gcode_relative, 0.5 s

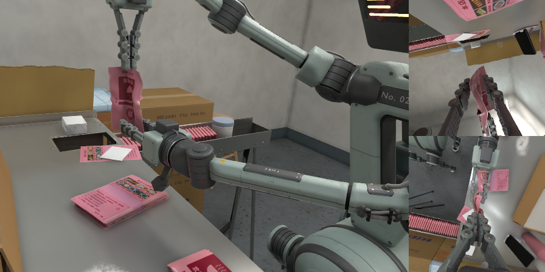R 614 -371 1019, 0 0 -100, 100 3 0, 2. L 611 -342 882, 7 -100 -1, 100 7 0, 30. Camera 891 308 1121, -56 -76 -34, -82 56 9

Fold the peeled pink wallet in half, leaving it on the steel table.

T1 G91 G1 X0.0 Y0.0 Z0.0 A0.0 B0.0 C0.0 S0.4
T2 G91 G1 X1.2 Y-3.3 Z90.0 A0.0 B0.0 C0.0 S30.1
